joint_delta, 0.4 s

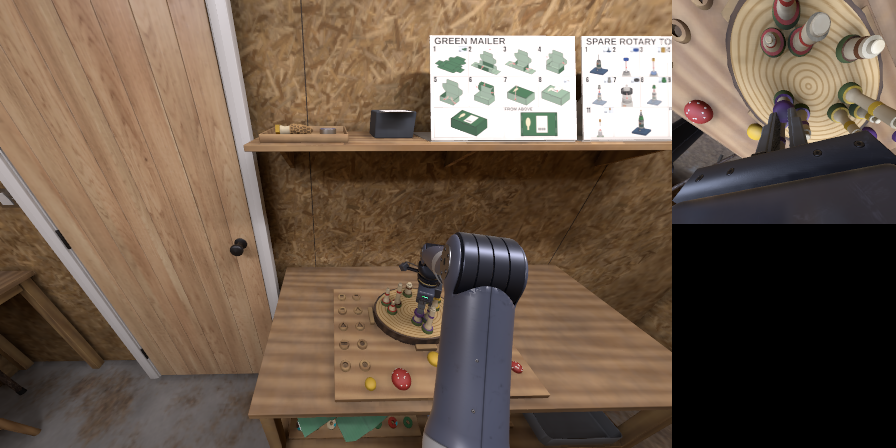R joints 17 46 72 0 62 -82, 562 -149 128, -1 0 -100, 91 -42 -1, 14. Torso joints 508. Base. Camera 32 152 760, 87 -1 -49, -1 -100 0

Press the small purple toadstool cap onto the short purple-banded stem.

R500517505500479500500 B500500500
